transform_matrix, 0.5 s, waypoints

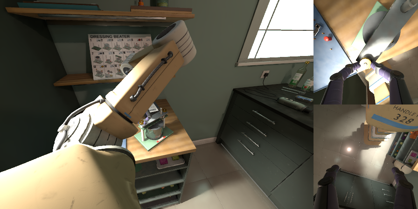R 256 -203 425, 0 0 -100, 0 100 0, 126, tips 0 -74 146, 0 74 147. L 225 541 167, 0 0 -100, 75 -67 0, 22, tips 0 19 145, 0 -20 146. Base. Head 61 31. Camera 61 79 567, 42 75 -52, 87 -49 0
right matrix: -1.000 0.001 -0.002 0.256 0.001 1.000 0.000 -0.203 0.002 0.000 -1.000 0.425; gripper: 0.126; thumb: 0.000 -0.074 0.146; index: 0.000 0.074 0.147
left matrix: 0.665 0.747 -0.004 0.225 0.747 -0.665 -0.004 0.541 -0.005 0.000 -1.000 0.167; gripper: 0.022; thumb: 0.000 0.019 0.145; index: 0.000 -0.020 0.146
base: 0.000 0.000 0.000
head: 1.060 0.543

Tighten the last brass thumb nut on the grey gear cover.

right matrix: -1.000 0.001 -0.001 0.256 0.001 1.000 -0.001 -0.203 0.001 -0.001 -1.000 0.425
left matrix: 0.644 0.765 -0.005 0.225 0.765 -0.644 -0.005 0.541 -0.007 0.000 -1.000 0.166; gripper: 0.008; thumb: 0.000 0.015 0.144; index: 0.000 -0.014 0.144
head: 1.060 0.540
